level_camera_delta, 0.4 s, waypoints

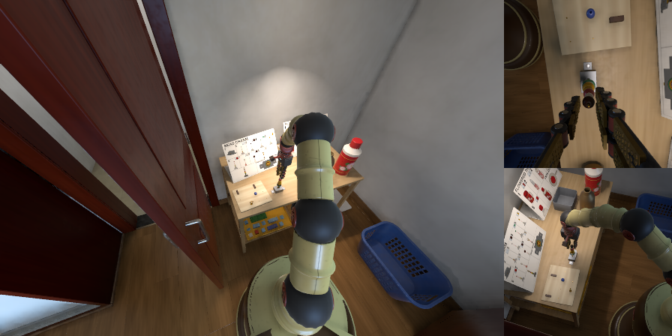R 189 824 702, 0 100 0, -32 0 95, 25. Camera 1002, 0 74 68, 100 0 0

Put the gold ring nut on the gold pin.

R446496478500499500503
